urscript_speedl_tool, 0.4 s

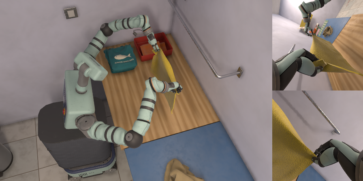R 224 1132 790, 33 94 10, 90 -34 27, 2, tips 14 34 103, 18 49 105, 3 48 105. L 124 1134 1122, 35 94 -1, -40 16 90, 0, tips 14 -36 103, 18 -48 105, 4 -48 104. Base. Camera 2265, 0 82 57, 100 0 0

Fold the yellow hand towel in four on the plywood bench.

speedl(in_tool([0.000, 0.000, 0.000, 0.00, 0.00, 0.00]), a=5) # right
rq_move(255) # right
set_thumb([0.000, 0.000, 0.000]) # right
set_index([0.000, 0.000, 0.000]) # right
set_middle([0.000, 0.000, 0.000]) # right
speedl(in_tool([0.001, 0.000, -0.001, 0.00, 0.00, 0.00]), a=5) # left
rq_move(255) # left
set_thumb([0.000, 0.000, 0.000]) # left
set_index([0.000, 0.000, 0.000]) # left
set_middle([0.000, 0.000, 0.000]) # left
set_base([0.000, 0.000, 0.000])
